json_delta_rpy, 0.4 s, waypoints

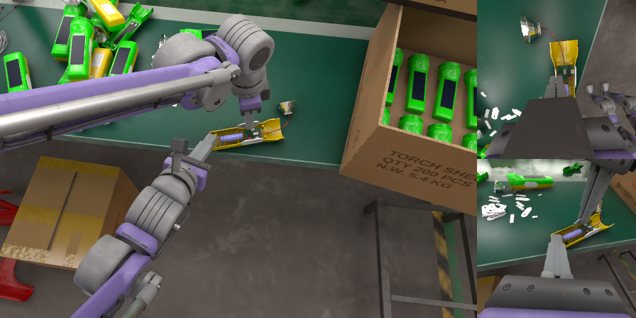R 442 437 30, 50 71 -49, 82 -57 0, 0. L 532 457 39, 8 -1 -100, -6 -100 0, 1. Camera 412 106 677, 11 39 -91, 97 -23 2

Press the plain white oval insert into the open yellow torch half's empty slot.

{"right": {"position": {"x": 0.5, "y": 0.8, "z": -4.0}, "rotation": {"roll": -0.1, "pitch": 0.1, "yaw": -0.2}}, "left": {"position": {"x": 0.6, "y": 0.4, "z": -9.5}, "rotation": {"roll": 0.0, "pitch": 0.1, "yaw": -0.5}, "grip": 0.00}}
